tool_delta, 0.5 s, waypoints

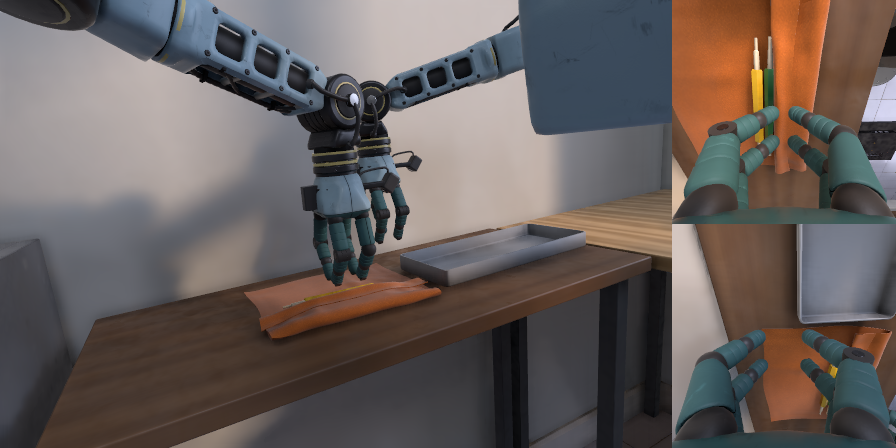R 66 145 668, 0 100 0, 37 0 -93, 37, tips 19 -27 131, 19 26 131, -19 27 131, -19 -27 131. L -4 160 505, -1 100 2, 37 2 -93, 9, tips 19 12 130, 19 -13 130, -19 -13 130, -19 12 130. Base. Camera 216, -2 18 98, 99 11 0

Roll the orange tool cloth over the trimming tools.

R500500500500500500501t500499500i500500500m500500500r500500500 L500512516502500500503t500501501i500499501m500499501r500502501 B500500500
